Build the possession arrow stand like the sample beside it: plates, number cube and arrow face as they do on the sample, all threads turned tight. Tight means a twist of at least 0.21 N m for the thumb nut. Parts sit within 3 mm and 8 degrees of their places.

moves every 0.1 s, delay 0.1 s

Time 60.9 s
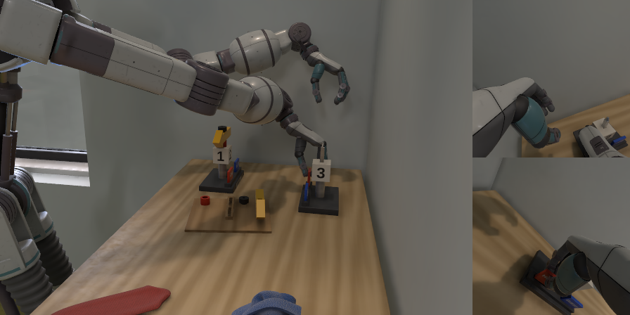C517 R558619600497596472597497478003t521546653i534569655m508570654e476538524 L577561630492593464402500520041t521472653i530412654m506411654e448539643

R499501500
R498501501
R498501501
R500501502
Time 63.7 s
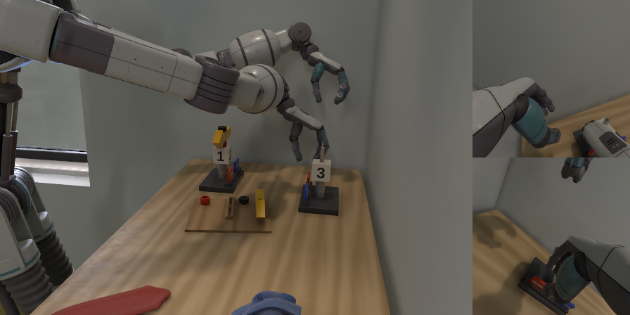C517 R555603602500599483598497483036t521530653i534586655m509586654e483535511 L577561630492593464402500520041t521472653i530412654m506411655e449539643

R448478483502481501500e513501438
R442486479503478502500e509503435
R439491479503475503500e504503437
R438498478503473503500e500504438
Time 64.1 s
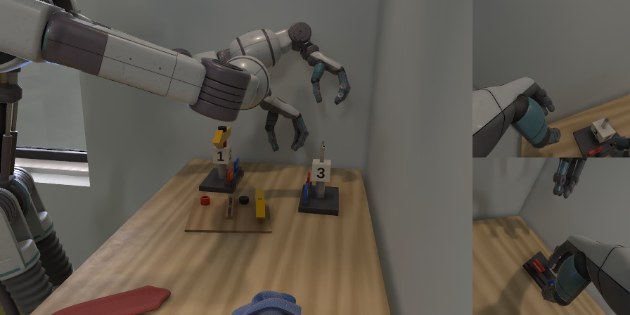C517 R530593594505599488599497515041t521527653i534589655m509589654e489534480 L577561630492593464402500520041t521472653i530412654m506411654e449539643

R439500478503472503500e497503441
R439504478503471504500e495503443
R439508477503471504500e492504446
R439513477502471505500e490505450
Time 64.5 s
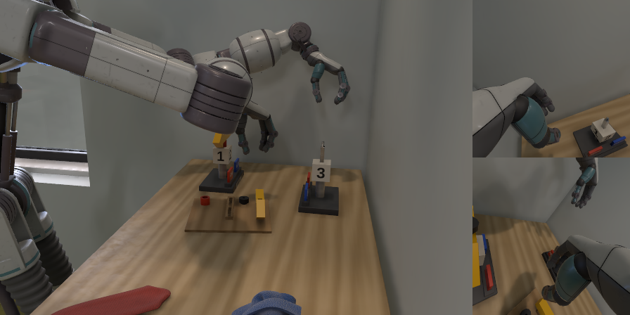C517 R506594585506600495585498553041t521527653i534589655m509589654e487536457 L577561630492593464402500520041t521472653i530412654m506411654e448539643

R441516478502472505500e489504455
R443522479502474505500e487506460
R446529480502477504500e486509466
R456536484501480504500e487511474
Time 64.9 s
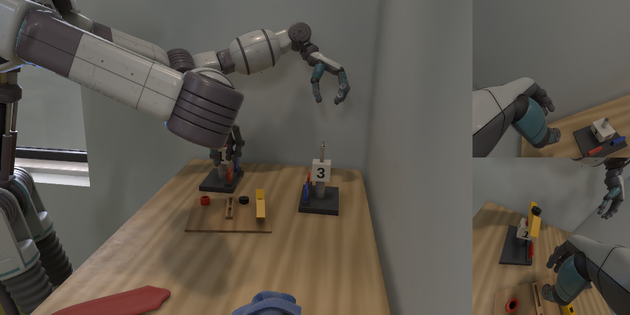C517 R483602576503600499560499580041t521527653i534589655m509589654e482538440 L577561630492593464402500520041t521472653i530412654m506411654e448539643

R467540488501484504500e488513482
R480535493501489503500e491512489
R491524496501494502500
R498512499500497501500
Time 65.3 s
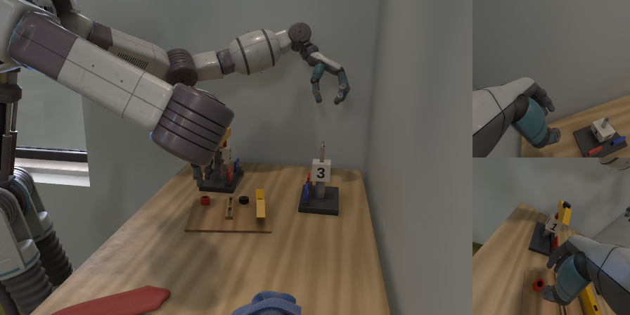C517 R473614573500600500547500588041t521527653i534589655m509589654e479542436 L577561630492593464402500520041t521472653i530412654m506411654e448539643

hold
hold
hold
R500505500
R500510500
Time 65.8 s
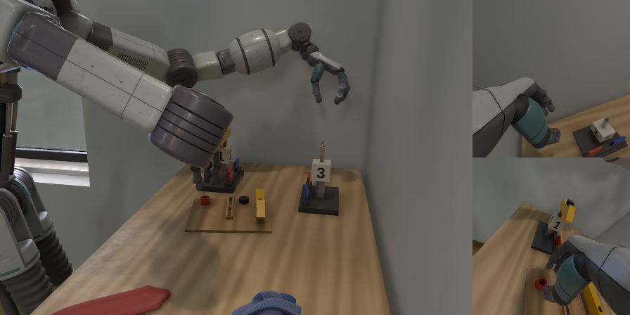C517 R473617572500600500545500589041t521527653i534589655m509589654e478543435 L577561630492593464402500520041t521472653i530412654m506411654e448539643

R500519501
R500523501
R499525500
R500521499e495510501
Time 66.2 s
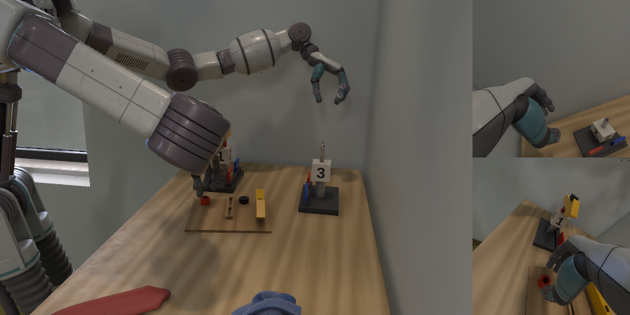C517 R473625573499600500545501589041t521527653i534589655m509589654e476548436 L577561630492593464402500520041t521472653i530412654m506411654e448539643

R500516499e497506501
R500509500e498503501
R500504500e499502500
Re500501500
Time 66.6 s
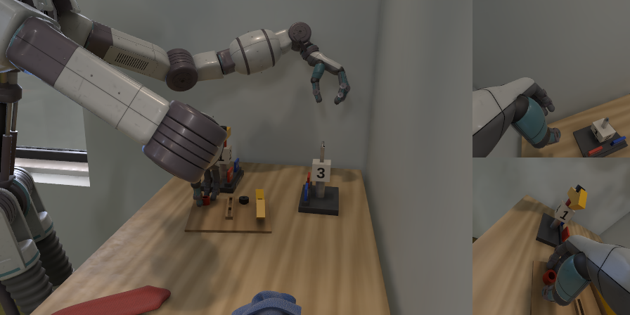C517 R473630573500600500545500589041t521527653i534589655m509589654e475550436 L577561630492593464402500520041t521472653i530412654m506411654e448539643

hold
R500500500
Rt500503500i500498500m500499500
Rt500506500i500495500m500495500
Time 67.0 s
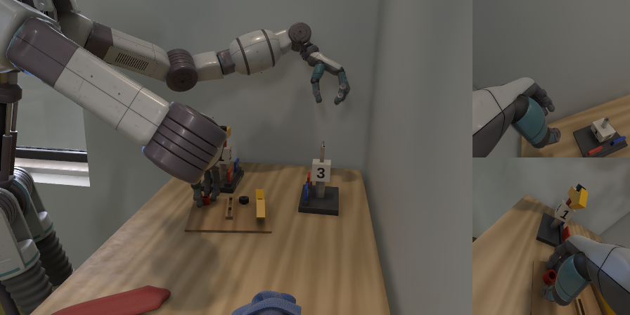C517 R473630573500600500545500589041t521527653i534589655m509589654e475550436 L577561630492593464402500520041t521472653i530412654m506411654e449539643

Rt500509500i500492500m500492500
Rt500511500i500490500m500490500
Rt500503500i500499500m500497500
Rt500503499i499498499m500499499
